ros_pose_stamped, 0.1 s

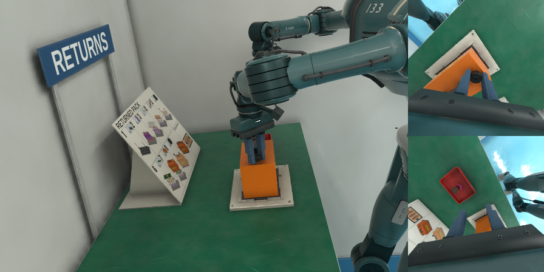R 366 -319 210, 0 0 -100, -94 34 0, 45. L 413 -21 130, 0 0 -100, 77 63 0, 25. Base. Camera 366 1053 593, 16 -93 -34, -98 -11 -15
right_pose: {position: {x: 0.3664, y: -0.3192, z: 0.2098}, orientation: {x: -0.575, y: 0.818, z: 0.000, w: 0.001}}
right_gripper: {position: 0.0447}
left_pose: {position: {x: 0.4134, y: -0.0208, z: 0.1298}, orientation: {x: -0.428, y: -0.904, z: 0.002, w: 0.001}}
left_gripper: {position: 0.0247}
base: {forward: 0.0000, left: 0.0000, turn_left: 0.000}

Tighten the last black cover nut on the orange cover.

right_pose: {position: {x: 0.3661, y: -0.3195, z: 0.2097}, orientation: {x: -0.575, y: 0.818, z: 0.000, w: 0.001}}
left_pose: {position: {x: 0.4135, y: -0.0208, z: 0.1298}, orientation: {x: -0.427, y: -0.904, z: 0.002, w: 0.001}}
left_gripper: {position: 0.0166}
